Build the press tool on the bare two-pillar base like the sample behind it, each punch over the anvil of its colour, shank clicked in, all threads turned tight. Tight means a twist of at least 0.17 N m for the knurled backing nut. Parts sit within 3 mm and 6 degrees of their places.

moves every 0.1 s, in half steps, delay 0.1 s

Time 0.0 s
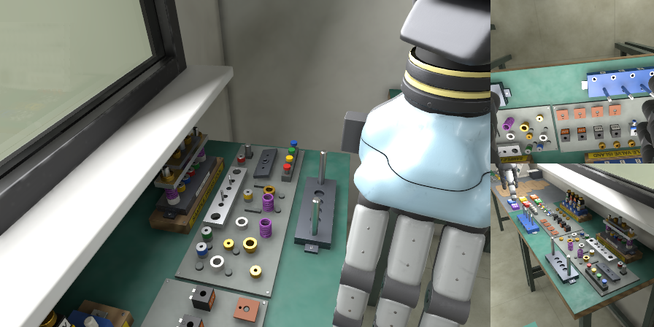C537 R532566301500600500458500409152t500408676i530590678m500590678r470590678e618423323

hold
Ri500503499r500503499
Ri500513494r500513494
Ri500520490r500520490
Ri500527483r500527483
Ri500521485r500521485
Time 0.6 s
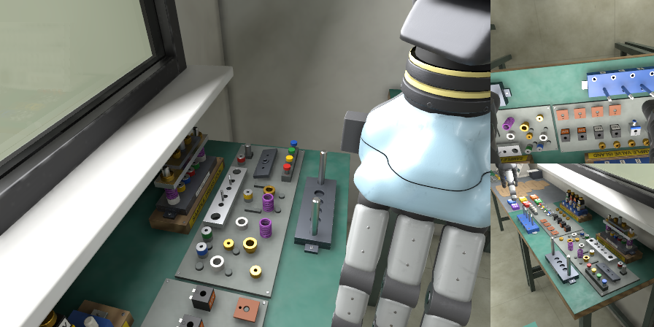C537 R532566301500600500458500409152t500408676i530606671m500590678r470606671e618423323

Ri500513490r500513490
Ri500507494r500507494
hold
hold
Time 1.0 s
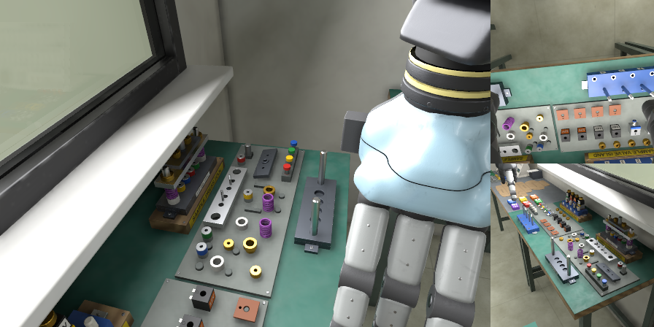C537 R532566301500600500458500409152t500407676i530624658m500590678r470624658e618423323

R499502506t500504500m500497500
R495508513500496500500t500507500m500493500
R489514524500494500500t500510500m500490500
R486518534500492500500t500510499m500490499
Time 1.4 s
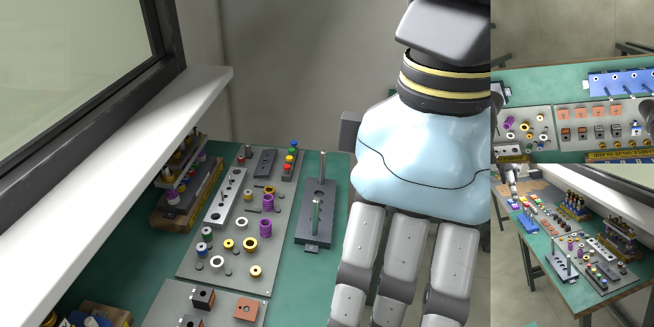C537 R532567303500600500459500409148t500413676i530625657m500584679r470625657e618423324

R483524543500492500500t500509499m500490499
R479528550500490500500t500508500m500490500
R475532559500488500500t500507500m500490500
R475536564500484500500t500506500m500490500
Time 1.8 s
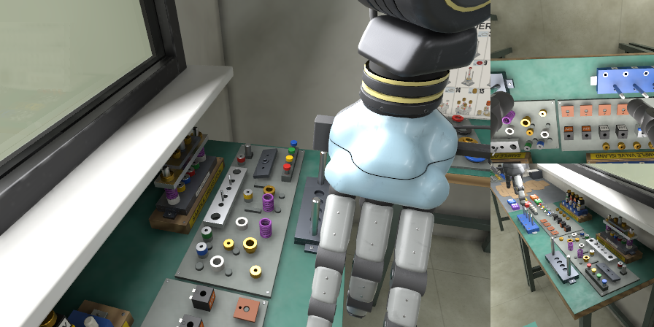C537 R528572312500600500465500406124t500424676i530625657m500571678r470625657e614426328

R471538571502484501500t500507500m500489500
R469542574502484501500t500507500m500489500
R466546579502482501500t500508499m500489500
R466548584500482500500t500508499m500489500
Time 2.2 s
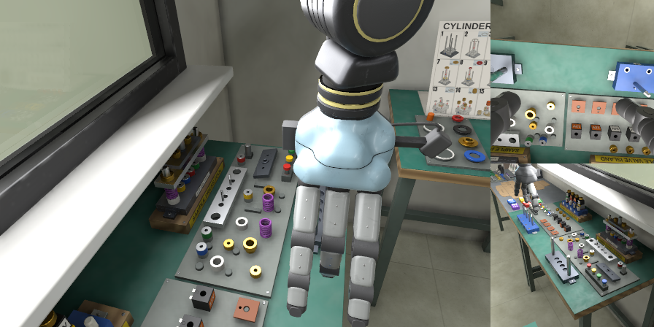C537 R522580326500600500476501403103t500431676i530625657m500558678r470625657e608433336

R466548588500480500500t500509500m500489498
R465550590501480503500t500509500m500488492
R463552589501480503500t500509500m500488487
R462552591502480501500t500509500m500490485
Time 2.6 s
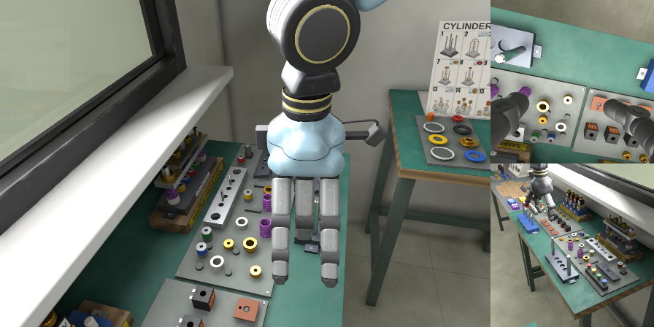C537 R515590344500600500490500401077t500441676i530625657m500542673r470625657e601442348

R462552591502480501500t500509499m500491490
R462552591502480501500t500510494m500491495
R465550590502482501500t500511490m500490499
R464550587502480501500t500511486m500495500
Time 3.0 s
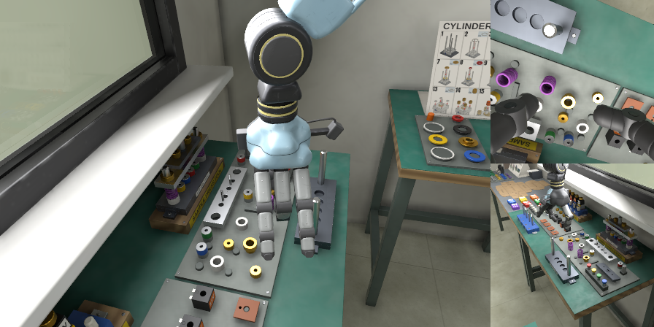C537 R508601362501600501504501400053t500453673i530625657m500530660r470625657e595454359

R466550584501482503500t500510487m500495500
R468548580501482503500t500510492
R469546579501484503500t500508496
R470544572502484501500t500506499
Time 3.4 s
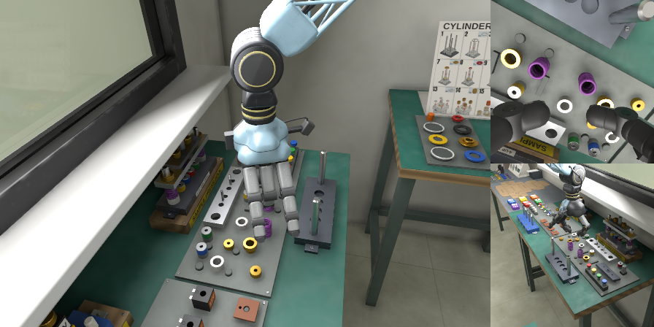C537 R501610379500600501517501401034t500467658i530625657m500524660r470625657e591467370

R473542567502486501500t500505501
R476538560502486501500t500502501m500499500
R478534552502488501500t500503499i500498502m500496498r500498502
R481530544501490503500t500501500i500500501m500499500r500500501
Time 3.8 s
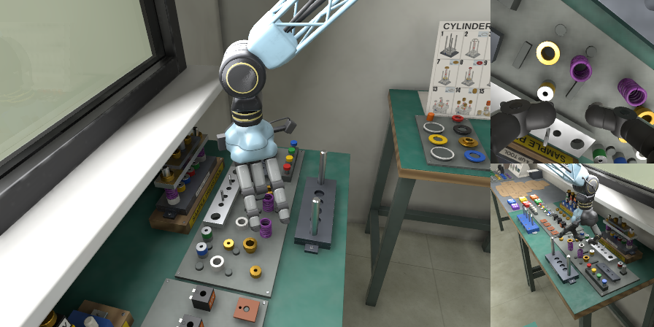C537 R496619392500600501527501404028t500472658i530625657m500523660r470625657e588480377

R485526535501492503500t500501500m500499500
R489520528502494501500t500504499i500497502m500495498r500497502
R493516517502496501500t500502500i500500499m500502500r500500499
R496510507i500503497m500503501r500503497
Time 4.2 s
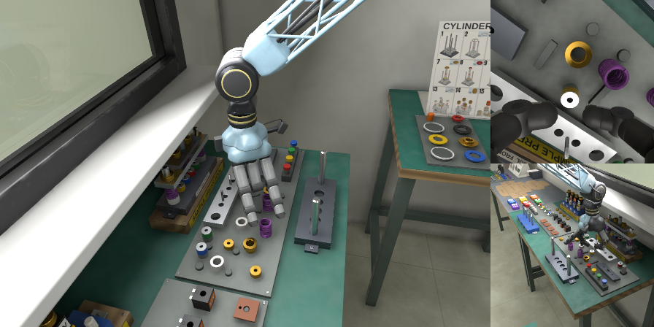C537 R493624399500600501532501405022t500474657i530621661m500519659r470621661e587488381

R499506502i500503497r500503497
hold
Ri500503497r500503497
Ri500503497r500503497
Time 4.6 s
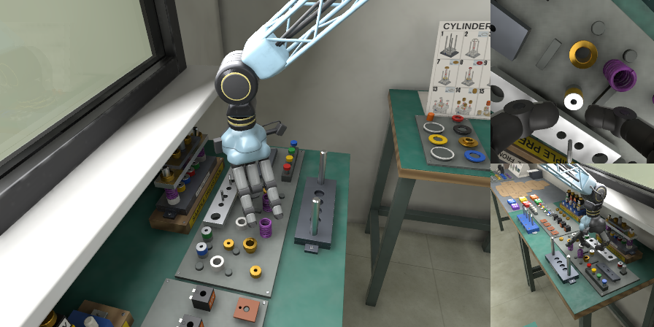C537 R492625399499600502532502405025t500475658i530618663m500523660r470618663e586490381

Ri500506494r500506494
hold
R501506498i500507494r500507494
R503510499
R504516497i500504497r500504497
R501514498i500503497r500503497
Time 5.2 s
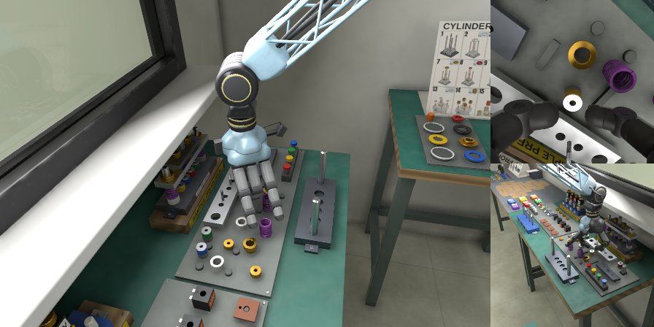C537 R493626399499600502532502405025t500475658i530622660m500523660r470622660e586490381

R501512498
R500508500t500502500m500498500
Rt500505500m500495500
R500502500
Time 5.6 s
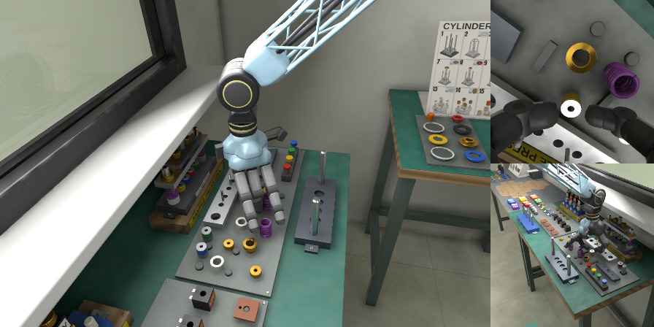C537 R493629399499600502532502405024t500475658i530624657m500523660r470624657e585492381

Rt500504500m500495500
Rt500503500m500495500
Rt500503500m500495500
Rt500499500m500499500
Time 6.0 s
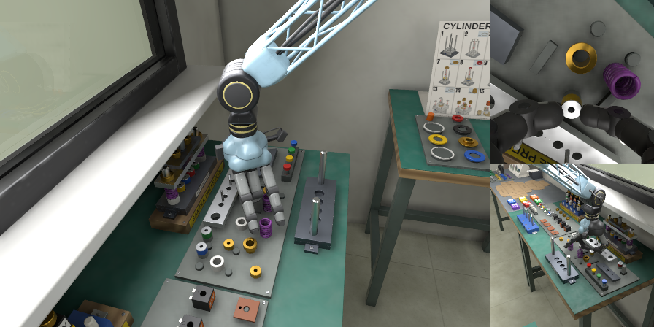C537 R493629399499600502532502405014t500479658i530625657m500517660r470625657e585492381

Rt500502498i500497502m500495497r500497502
R500496500t500505496i500493506m500490494r500493506
R500488500t500508495i500492506m500487492r500492506
R502464501i500492506r500492506
R505436503500502500500t500509496i500492506m500486493r500492506
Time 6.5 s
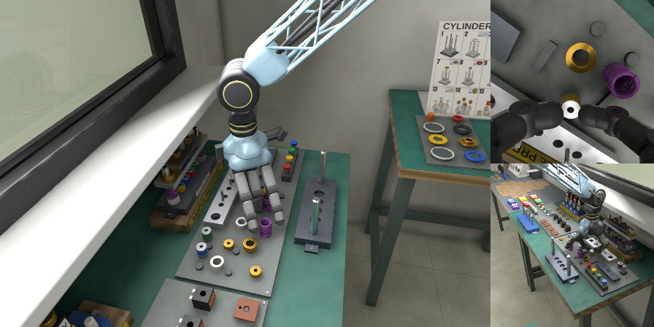C537 R493628399499600502532502405014t500479658i530619662m500516660r470619662e585491381

R517410502500500500500i500492505r500492505
R538402498499494497500i500492505r500492505
R559406489499490497500t500509495i500492505r500492505
R577420480500486500500i500492505r500492505
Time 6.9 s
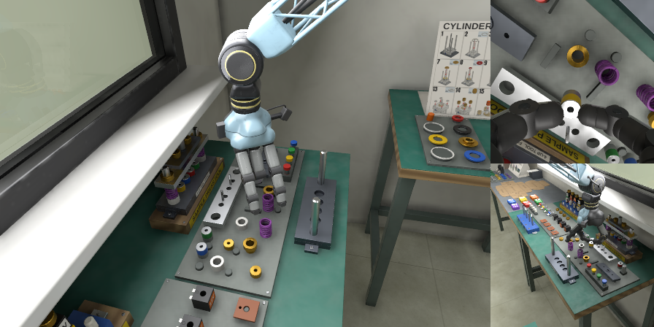C537 R496613399499600502533502406013t500479658i530609668m500516660r470609668e591479380

R589446466500486500500i500492504m500486492r500492504
R597474455499486497500i500492504r500492504
R598510446499490497500i500493503r500493503
R594538444499494497500
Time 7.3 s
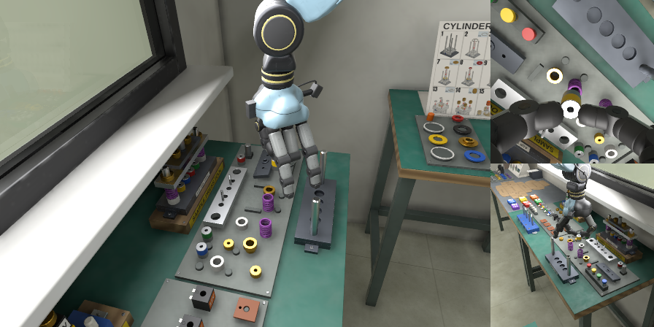C537 R513601393499600502542503409013t500479658i530599674m500516660r470599674e604461379

R581560448
R561576451
R534582455498504499500
R510578460498508499500
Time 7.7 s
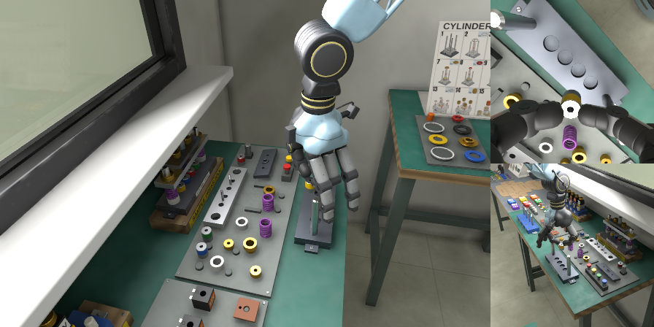C537 R529612382499600502544502410013t500479658i530595676m500516660r470595676e606456376

R498554474
R498530487
R499508497
hold
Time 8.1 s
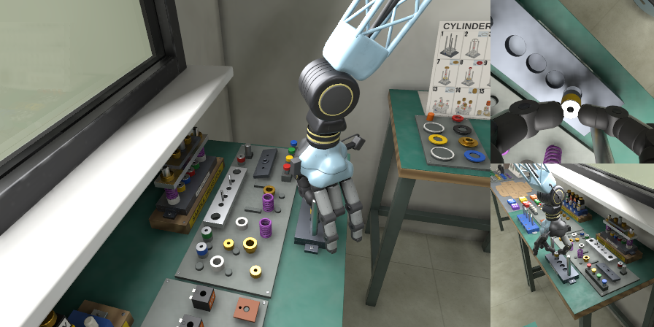C537 R530624377500600502541502409013t500479658i530595676m500516660r470595676e599462375

hold
hold
hold
R502502501502502501500t500513493m500481489
R501504498504502505500t500514492m500480488
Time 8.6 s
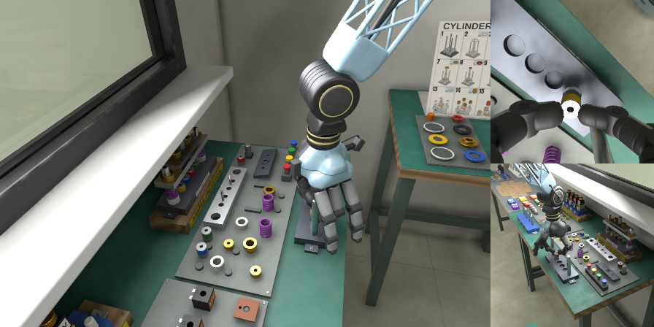C537 R530624377500600502541501409013t500479658i530595676m500516660r470595676e599462375

R502506496t500515492m500478487
R502508496
R502512501
R500512500
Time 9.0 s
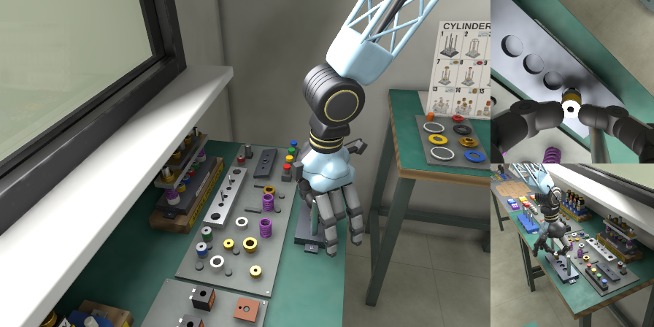C537 R530625376498600504540504408013t500480659i530595676m500516661r470595676e598461373

R500512500
R500512500
R500512500
R501512498
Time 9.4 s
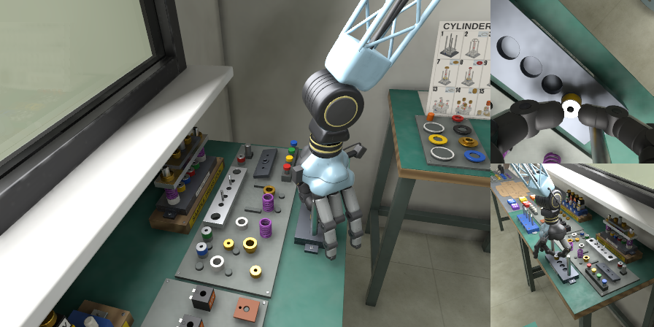C537 R530628376498600503540504408013t500480659i530595676m500516661r470595676e597463373

R503516499
R502518501
R502520501
R502526501
